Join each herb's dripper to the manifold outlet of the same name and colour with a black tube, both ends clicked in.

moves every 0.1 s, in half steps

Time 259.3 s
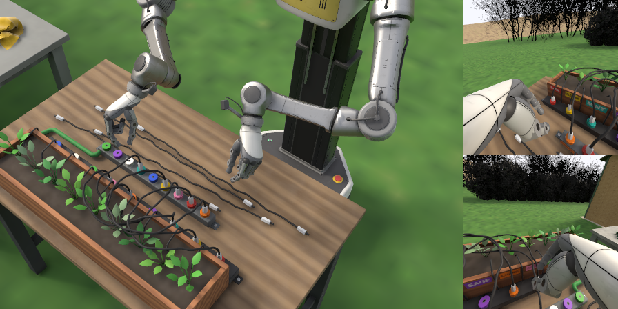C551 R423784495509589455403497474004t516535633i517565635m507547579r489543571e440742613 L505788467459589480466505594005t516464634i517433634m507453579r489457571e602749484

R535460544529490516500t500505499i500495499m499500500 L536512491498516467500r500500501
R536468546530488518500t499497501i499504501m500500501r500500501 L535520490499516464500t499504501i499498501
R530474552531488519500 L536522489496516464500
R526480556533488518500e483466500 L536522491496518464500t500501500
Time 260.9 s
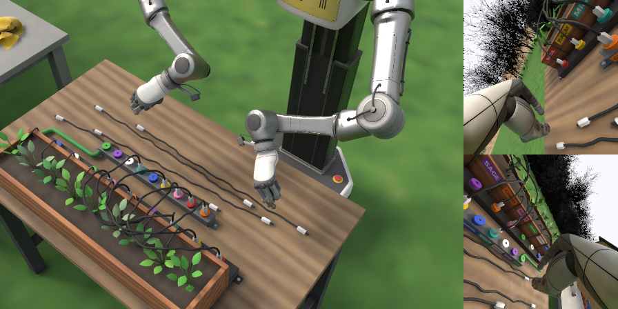C551 R430794535458585533424488436008t516533634i517568635m507547581r489543571e434730613 L536809458545583468531519593010t516468634i516431635m506453580r489457572e601736477

R495558531530488518500e513520481 L537526493496516464500
R494558532530488518500e516522481 L537526493496516464500
R496560532529488519500e517524480 L535528494497516465500
R495560534529488519500 L535528494497516465500
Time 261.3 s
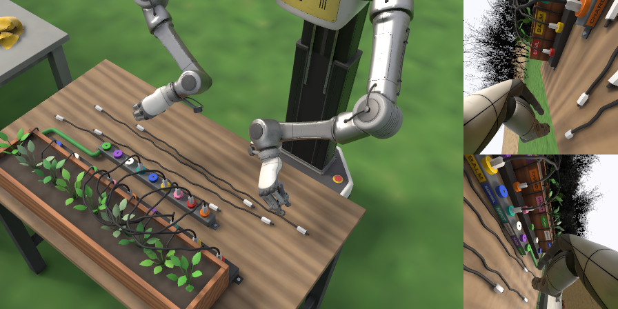C551 R428807542444569546432493427008t516533634i517568635m507547581r489543571e436735610 L544814456561568460546511588010t516468634i516431635m506453580r489457572e598736477

R495560534530488520500 L538528495497516465500
R495558534529490519500 L537526493497518465500i501500500
R498558534530490518500 L537528493497518465500e485504506
R497548527525490514500 L529522496497514472500e485504506
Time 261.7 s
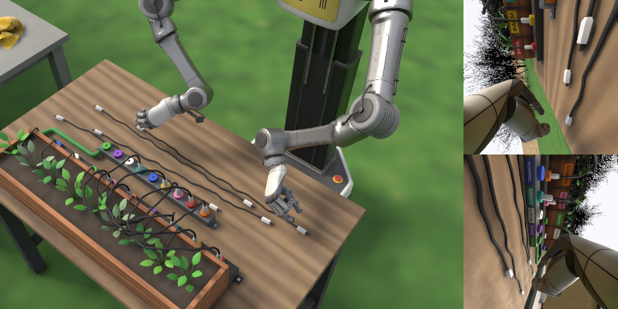C551 R427818549433550554438501422008t516533634i517568635m507547581r489543571e441741607 L552820454570550450558500581009t516467634i517431636m506453580r489457572e596737478

R497534520517492510500 L523516498497508480500i499500500e489504505
R499518513509496506500 L514508499499504488500
hold
hold
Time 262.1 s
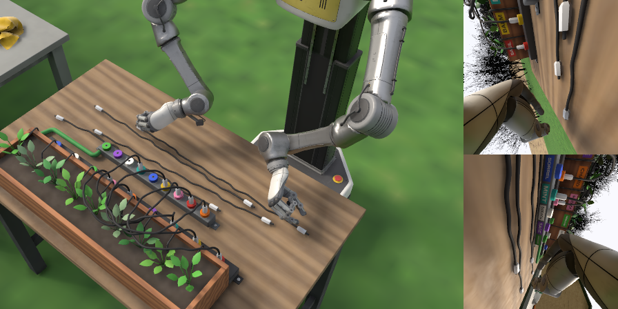C551 R426822551429544555440504420008t516533634i517568635m507547581r489543571e443744605 L554821453572544447560496580010t516467634i517431636m506453580r489457572e595738478

hold
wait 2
L501502502
L501504502
hold
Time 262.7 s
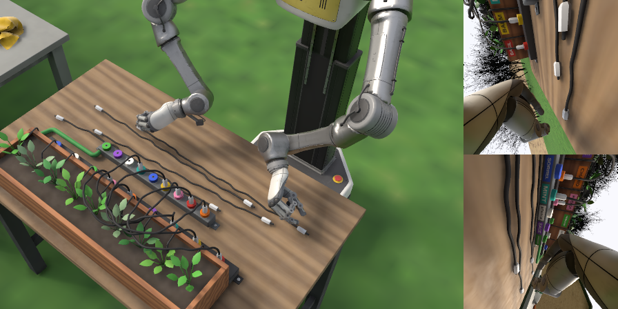C551 R426821551429544555440504420008t516533634i517568635m507547581r489543571e443744605 L554822453572545447560496580010t516467634i517431636m506453580r489457572e595738479

hold
R500504503 L501500502
R491530509 L506512498500502500500
R485554513 L511526495
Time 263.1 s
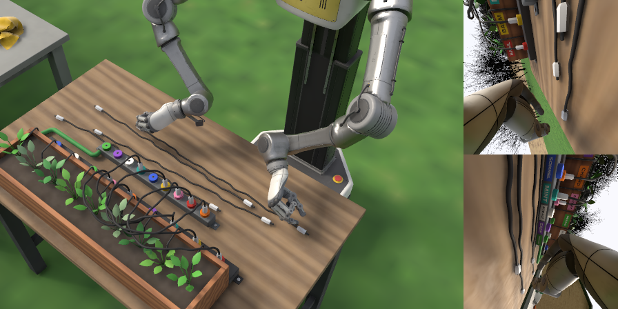C551 R425824552429544555440504420008t516533634i517568635m507547581r489543571e444745606 L554823453572545447561496579010t516467634i517431636m506453580r489457572e595738479

R488554514497500500500e518524497 L512532493
R496536508497500500500 L510530493498502501500
R505520506499504498500 L510526493
R508510511500508500500 L509524496
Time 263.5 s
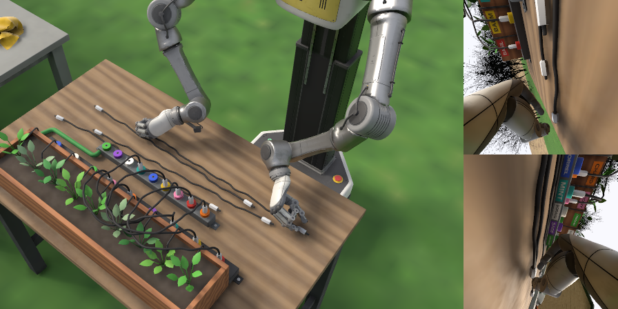C551 R424833553430545556439503421008t516533634i517568635m507547581r489543571e447749605 L556829451572544446561497579010t516467634i517431636m506453580r489457572e596742481

R511502512 L506520501
R511502512500504500500 L501516502
R506508508 L501510502500502500500
R502512503 L503506500
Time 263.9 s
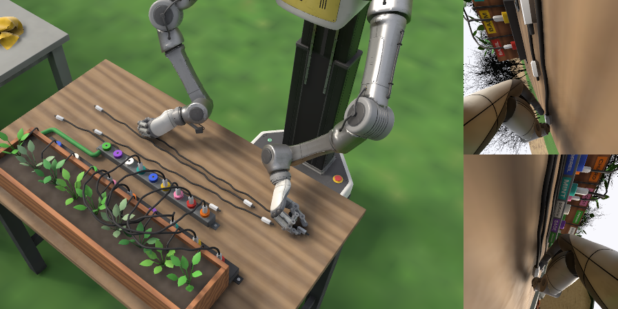C551 R425834556432545558436503423009t516533634i517568635m507547581r489543571e448751606 L557833451571544446562497579010t516467634i517431636m506453580r489457572e596745483

R498510497 L501510502
R495504494 L500514500
R496504495 L500512500
L498506501e490500503
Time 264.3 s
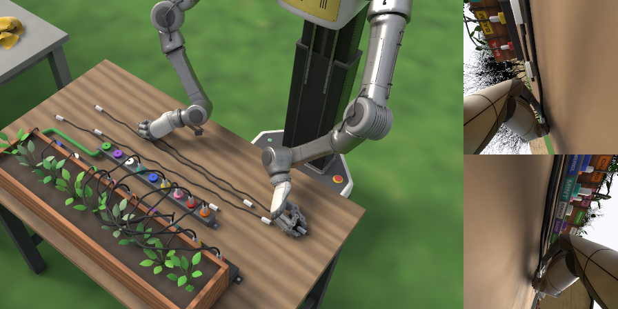C551 R425836555432544559436503423007t516533634i517566635m507547581r489543571e450752605 L557836451571544445562497578009t516467634i516431635m506453580r489457572e595746484

Ri499504501
hold
Ri499505501 L500502500
Rt501503500i500500501 Lt501496500i501504500
